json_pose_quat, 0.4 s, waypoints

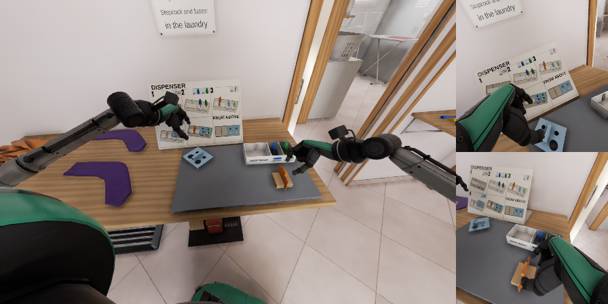R 518 -36 106, -23 48 -85, 91 42 -1, 28, tips 15 17 124, 15 77 126, 7 43 74, -10 40 66, -21 39 60. L 496 345 184, 33 -24 -91, -89 -39 -22, 39, tips 15 -9 124, 15 -84 126, 6 -44 74, -10 -40 66, -22 -39 60. Base. Head 21 38. Camera 117 31 488, 69 28 -67, 36 -93 -3
{"right": {"position": [0.518, -0.036, 0.106], "rotation": [0.236, -0.517, -0.810, -0.146], "gripper": 0.028, "thumb": [0.015, 0.017, 0.124], "index": [0.015, 0.077, 0.126], "middle": [0.007, 0.043, 0.074], "ring": [-0.010, 0.040, 0.066], "little": [-0.021, 0.039, 0.060]}, "left": {"position": [0.496, 0.345, 0.184], "rotation": [0.006, 0.806, -0.553, 0.212], "gripper": 0.039, "thumb": [0.015, -0.009, 0.124], "index": [0.015, -0.084, 0.126], "middle": [0.006, -0.044, 0.074], "ring": [-0.010, -0.040, 0.066], "little": [-0.022, -0.039, 0.060]}, "base": [0.000, 0.000, 0.000], "head": [0.365, 0.658]}

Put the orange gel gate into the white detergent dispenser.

{"right": {"position": [0.518, -0.020, 0.084], "rotation": [0.234, -0.512, -0.813, -0.148], "index": [0.015, 0.076, 0.126]}, "left": {"thumb": [0.015, -0.010, 0.124], "index": [0.015, -0.083, 0.126], "little": [-0.021, -0.039, 0.060]}}
